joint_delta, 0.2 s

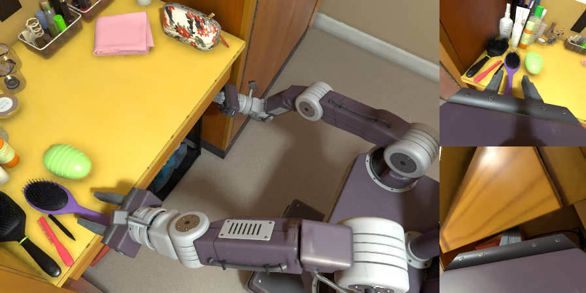R joints 14 99 53 140 90 30, 684 -164 660, 81 47 35, 55 -81 -19, 0. L joints 22 16 100 59 14 115, 604 347 898, 83 11 -54, 14 -99 1, 48. Torso joints 387. Camera 321 419 1584, 19 -43 -88, -86 -51 7

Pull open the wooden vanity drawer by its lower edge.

R517452643464580454500 L501496504506501494500
